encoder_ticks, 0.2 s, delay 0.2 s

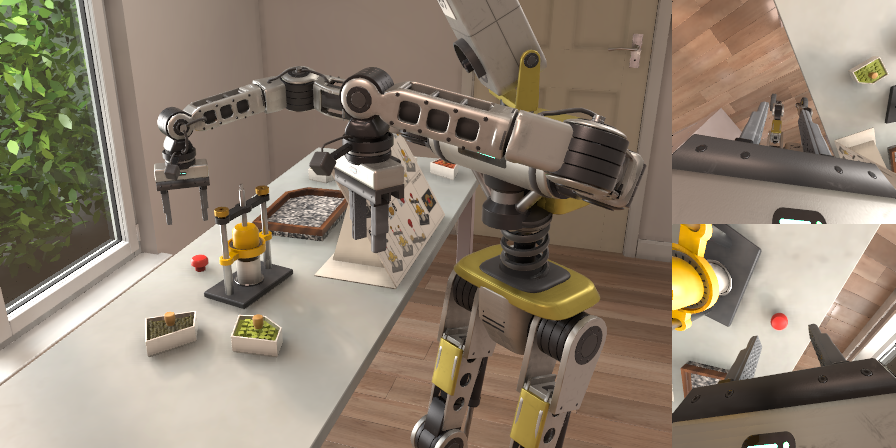R joints 112 64 -123 65 -76 82 109, 472 -518 1023, 0 0 -100, 93 -37 0, 66. L joints 116 29 -93 85 -68 101 -128, 459 119 1197, 0 0 -100, -10 -99 0, 43. Torso joints 469. Base. Camera 1037 876 1633, -52 -76 -40, -82 58 -3
3320,2781,649,2787,1184,2985,3285,66,3368,2374,993,3012,1276,3203,590,43,469,0,0,2048

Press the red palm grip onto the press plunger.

3222,2823,639,2815,1172,2868,3266,66,3368,2374,993,3012,1276,3203,590,43,469,0,0,2048
